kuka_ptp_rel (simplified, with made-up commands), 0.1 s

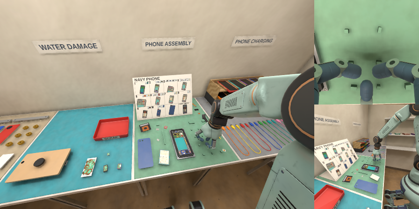R joints 20 5 122 6 43 98, 337 -125 33, 0 1 -100, -54 -84 -1, 17, tips 0 -17 132, 15 9 133, -14 8 133. Torso joints 169. Base. Camera 64 196 576, 76 -12 -64, -16 -99 0

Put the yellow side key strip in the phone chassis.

PTP_REL {A1 2.22, A2 2.13, A3 -3.07, A4 0.00, A5 1.20, A6 -7.86}
GRIP(17.1)
